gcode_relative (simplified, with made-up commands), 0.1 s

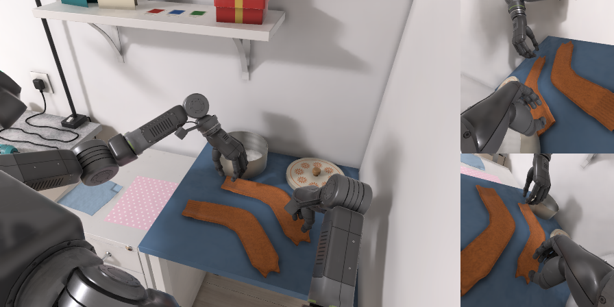R 529 -331 60, 2 3 -100, 69 72 3, 25, tips 15 27 124, 21 67 126, 4 67 125, -12 67 122, -27 69 109. L 588 -80 60, 0 -3 -100, -5 100 -3, 25, tips 15 -27 124, 21 -67 126, 4 -67 125, -12 -68 122, -28 -70 109. Base. Camera -32 -460 681, 69 41 -60, 52 -86 0

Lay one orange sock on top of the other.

T1 G91 G1 X1.6 Y0.6 Z-10.5 A-0.3 B0.1 C0.2 S25.8
T2 G91 G1 X2.3 Y-0.3 Z-9.5 A0.0 B0.0 C1.0 S27.0
